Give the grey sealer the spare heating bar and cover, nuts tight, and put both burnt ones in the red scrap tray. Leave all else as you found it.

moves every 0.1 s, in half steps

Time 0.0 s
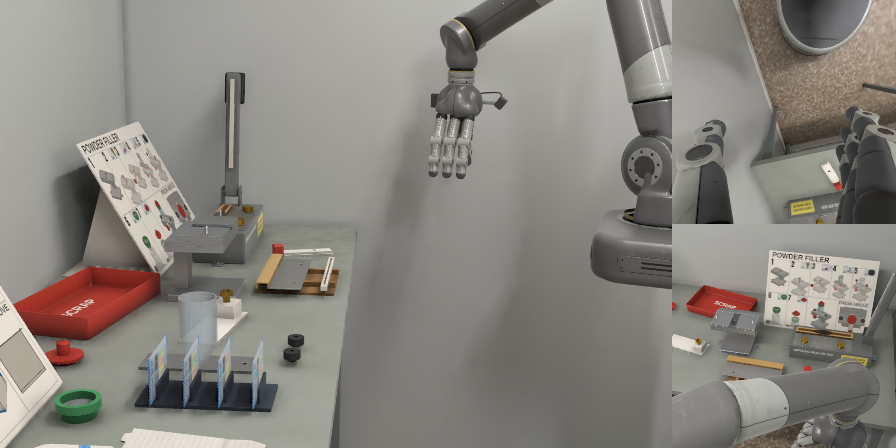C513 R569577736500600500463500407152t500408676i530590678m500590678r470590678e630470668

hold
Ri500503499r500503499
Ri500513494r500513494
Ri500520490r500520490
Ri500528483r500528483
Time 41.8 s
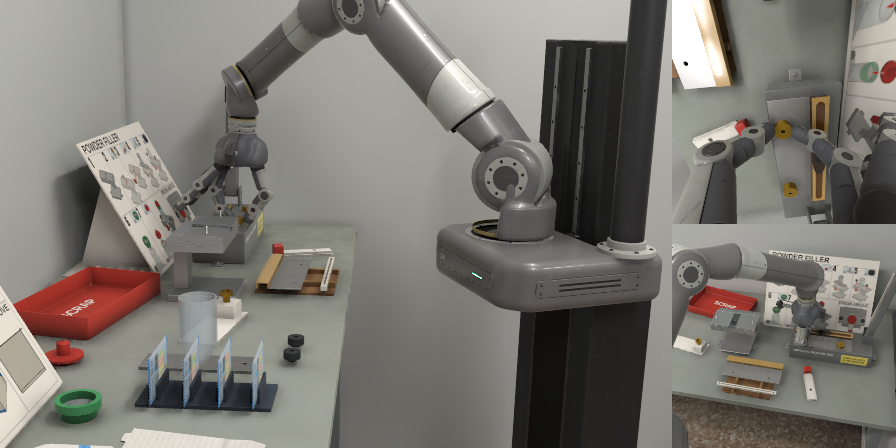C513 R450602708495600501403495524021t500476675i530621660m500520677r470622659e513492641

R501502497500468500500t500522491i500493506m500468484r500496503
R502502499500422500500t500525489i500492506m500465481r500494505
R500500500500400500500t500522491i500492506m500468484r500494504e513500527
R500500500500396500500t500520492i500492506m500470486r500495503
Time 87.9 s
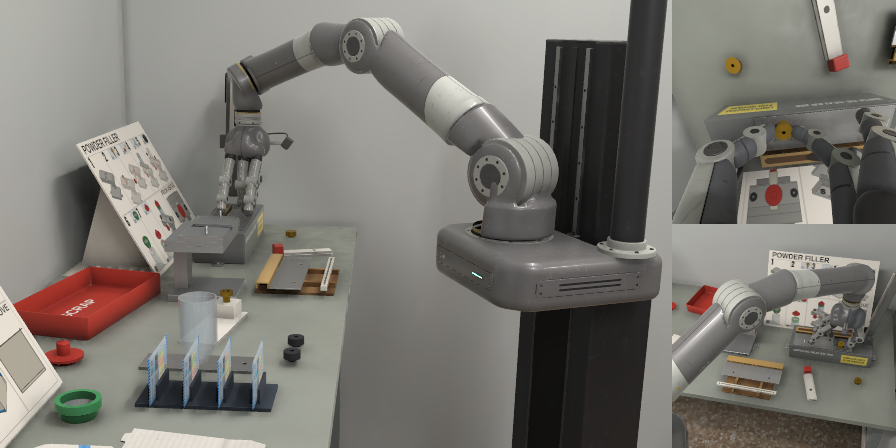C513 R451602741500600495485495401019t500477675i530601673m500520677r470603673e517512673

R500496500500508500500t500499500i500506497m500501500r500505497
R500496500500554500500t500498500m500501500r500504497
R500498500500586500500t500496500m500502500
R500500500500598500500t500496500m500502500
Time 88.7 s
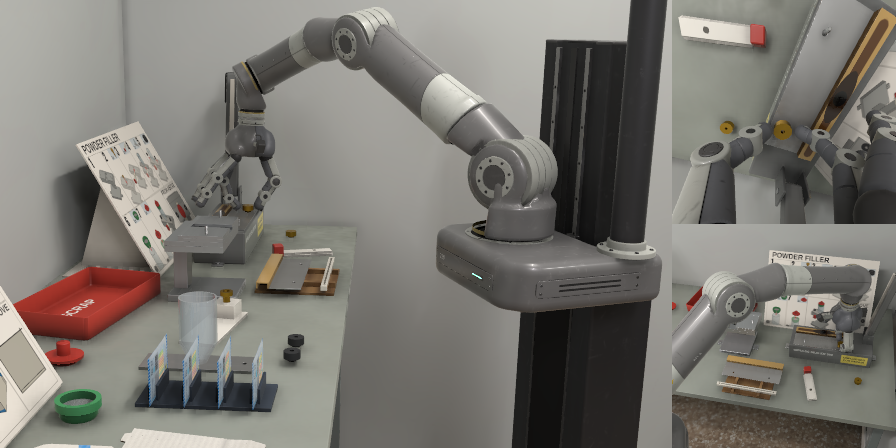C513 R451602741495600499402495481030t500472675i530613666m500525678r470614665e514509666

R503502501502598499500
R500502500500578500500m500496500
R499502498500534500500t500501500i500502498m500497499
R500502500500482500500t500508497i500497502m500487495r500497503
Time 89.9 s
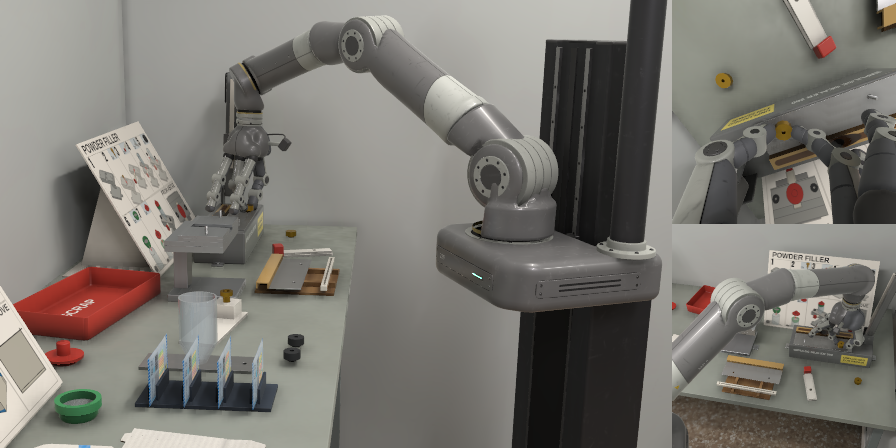C513 R451602741498600495465494407018t500478675i530605671m500519677r470606671e517512672

R500498500500430500500t500507498i500498501m500488496r500499501
R500496500500478500500t500499500i500504497m500499500r500504497
R500496500500504500500t500498500m500501500
Rt500497499m500502499
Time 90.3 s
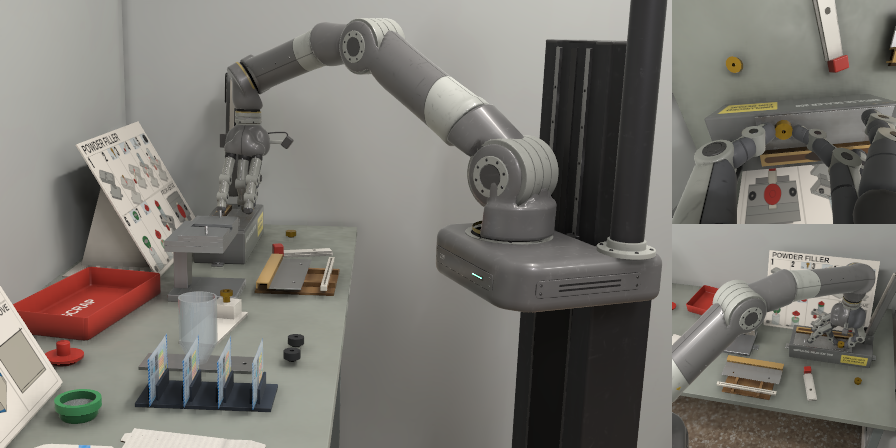C513 R451602741499600494482494402022t500476675i530607669m500521678r470608670e517513673

Rt500497500m500502499r500502499
hold
Rt500499500
R500500500500524500500t500499500i500505497m500502500r500504497
R500500500500564500500t500498501i500509494m500503501r500510493
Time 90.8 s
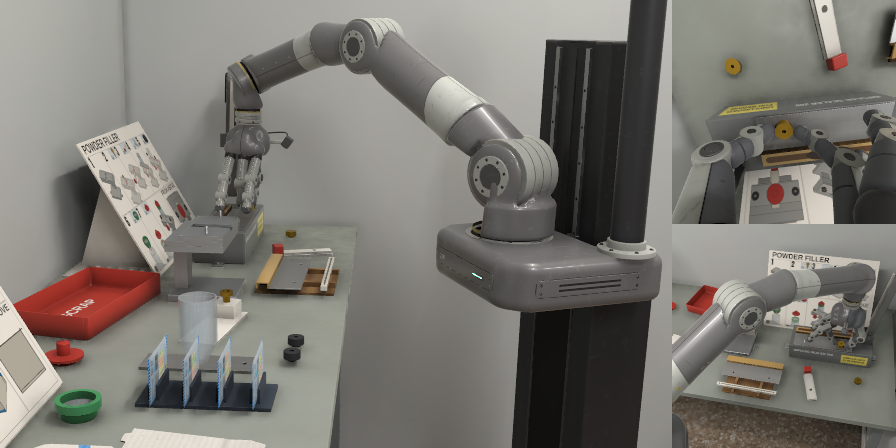C513 R451602741499600494480494402026t500474675i530608669m500523677r470609669e517512673

R499500498500590500500i500513491m500503501r500512491
R501500497500598500500t500498501i500511492m500503501r500510492
R502498499502598499500i500507494r500506495
R500498500502598499500t500499500i500504497
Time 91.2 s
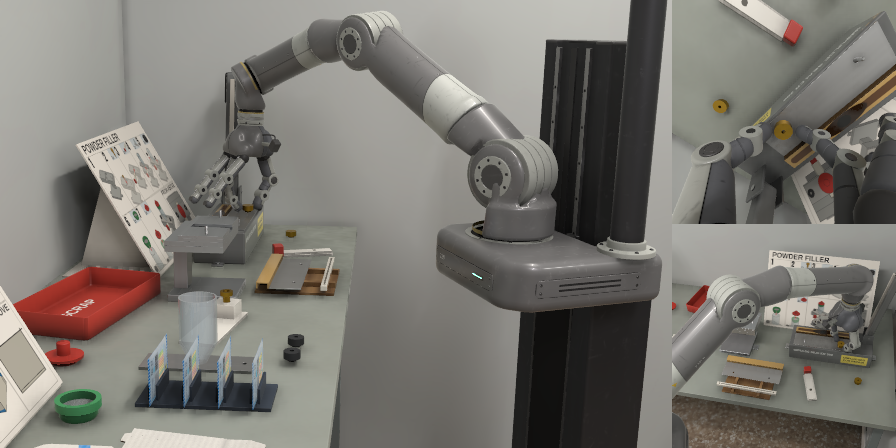C513 R451602741496600496423495437031t500472676i530621660m500526678r470622660e515510669

R501500497500598500500t500503500i500503498m500497500r500502498
R502502499501598502500t500505500m500495500e480492470
R500502500501596502500m500495500
R499500498500562500500t500505499i500499500m500493498r500499500
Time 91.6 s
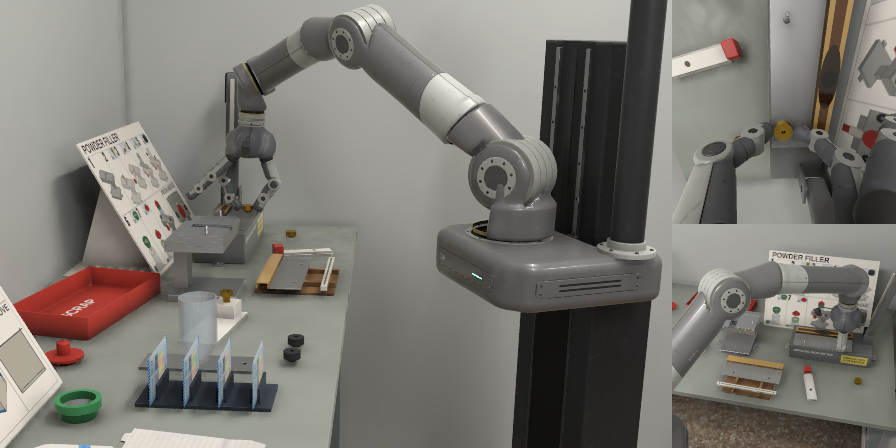C513 R451602741495600501402494517024t500475676i530624658m500523678r470624657e511508663

R500500500500514500500t500514495i500497503m500479492r500494505
R500500500500462500500t500520491i500493505m500471486r500493506
R500500500500422500500t500514495i500491507m500481492r500492506
R500498500500406500500t500511496m500484494r500492506
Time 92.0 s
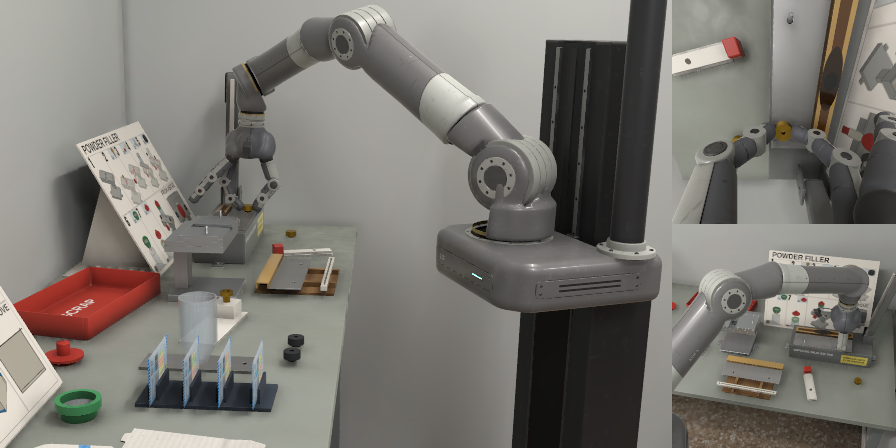C513 R451602741495600500400495496018t500477675i530616664m500519677r470617663e513508664

R500498500500402500500i500492505r500492506
R498500501500402500500i500492505m500483493r500492505
R500498500500402500500i500492505r500492505
R500498500500402500500i500492505m500484494r500492505
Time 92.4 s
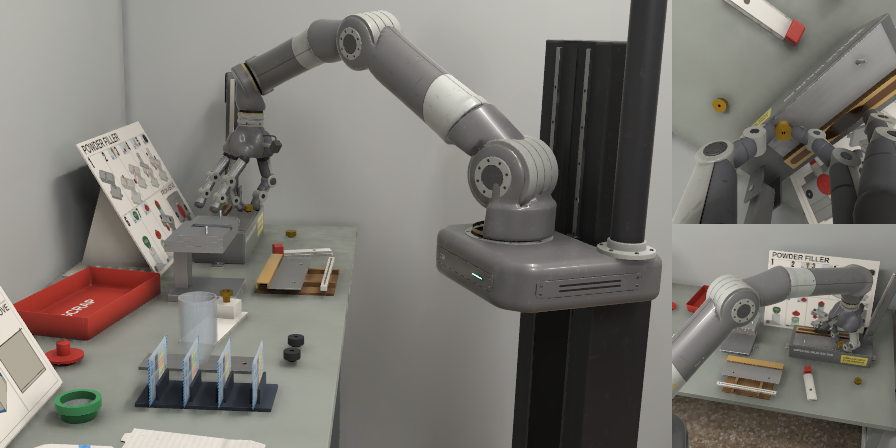C513 R451602741496600496431495428019t500477675i530607670m500519677r470607669e516510670

R498500501500402500500i500492505r500492505
R498498501500408500500t500509497i500496502m500487495r500494503
R500498500500446500500t500503499i500501499m500495498r500501499
R500496500500496500500t500499500i500505497m500501500r500505497
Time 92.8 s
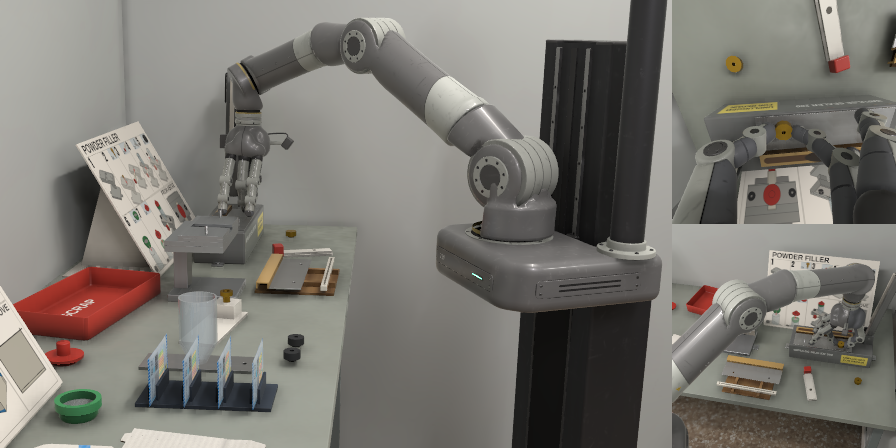C513 R451602741499600495485495401020t500477675i530600674m500520677r470600673e518512673

R500496500500546500500t500498500m500501500
R500498500500582500500t500497500m500502500
R500498500500598500500t500497500m500502500
R502500499500600500500t500497500
